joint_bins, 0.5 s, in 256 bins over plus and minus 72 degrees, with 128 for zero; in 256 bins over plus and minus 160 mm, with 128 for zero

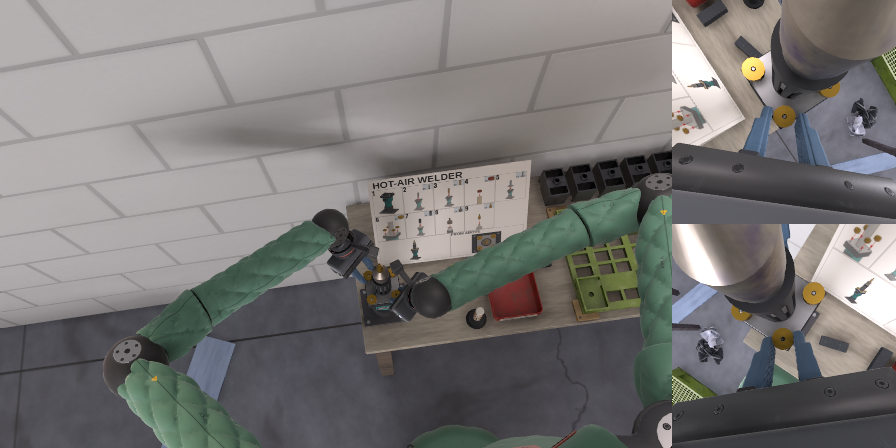R joints 65 37 -99 128 36 -73 66, 560 9 219, 36 23 -91, 54 -84 0, 23. L joints 76 38 -102 103 99 -69 -87, 645 64 213, -35 -24 -91, -54 84 -1, 28. Torso joints 890. Camera 209 124 1621, 39 -2 -92, -32 -94 -11

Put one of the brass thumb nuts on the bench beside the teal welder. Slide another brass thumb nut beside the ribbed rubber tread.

128 128 128 128 128 128 128 28 128 128 128 128 128 128 128 28 128
